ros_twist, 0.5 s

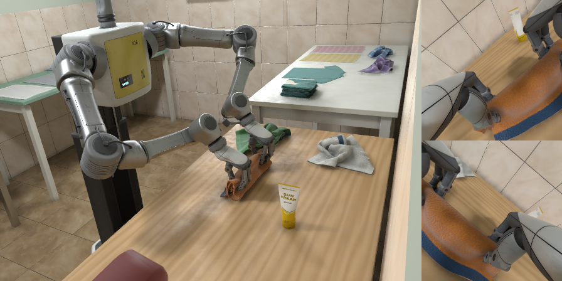R 621 -116 42, 0 0 -100, 100 5 0, 11, tips 15 28 134, 26 54 136, 7 56 138, -11 53 132. L 631 64 42, 0 0 -100, -99 16 0, 10, tips 15 -28 135, 26 -54 136, 8 -55 137, -11 -53 132. Base. Camera 1066 -1055 686, -46 79 -42, 88 46 -9

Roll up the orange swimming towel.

right_twist: {linear: {x: 0.000, y: -0.001, z: 0.007}, angular: {x: 0.00, y: 0.00, z: 0.00}}
right_gripper: {position: 0.000}
right_thumb: {thumb_x: 0.000, thumb_y: 0.000, thumb_z: 0.000}
right_index: {index_x: 0.000, index_y: 0.000, index_z: 0.000}
right_middle: {middle_x: 0.000, middle_y: 0.000, middle_z: 0.000}
right_ring: {ring_x: 0.000, ring_y: 0.000, ring_z: 0.000}
left_twist: {linear: {x: 0.000, y: 0.000, z: 0.007}, angular: {x: 0.00, y: 0.00, z: 0.00}}
left_gripper: {position: 0.000}
left_thumb: {thumb_x: 0.000, thumb_y: 0.000, thumb_z: 0.000}
left_index: {index_x: 0.000, index_y: 0.000, index_z: 0.000}
left_middle: {middle_x: 0.000, middle_y: 0.000, middle_z: 0.000}
left_ring: {ring_x: 0.000, ring_y: 0.000, ring_z: 0.000}
cmd_vel: {linear: {x: 0.000, y: 0.000}, angular: {z: 0.000}}
